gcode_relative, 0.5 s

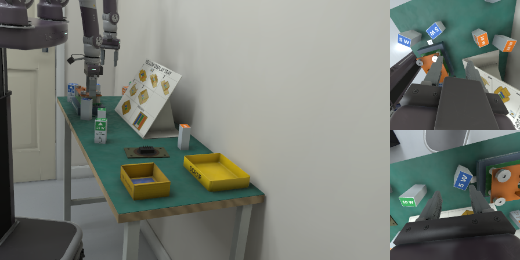R 241 142 933, -1 -1 -100, -42 91 -1, 61. L 254 432 1016, 0 0 -100, 100 0 0, 54. Base. Camera 688 -1592 1367, 1 95 -31, 99 2 10

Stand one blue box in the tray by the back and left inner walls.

T1 G91 G1 X-0.2 Y-0.6 Z0.1
T2 G91 G1 X-0.2 Y-0.7 Z0.4
M100 (base) -21.0 37.8 0.1
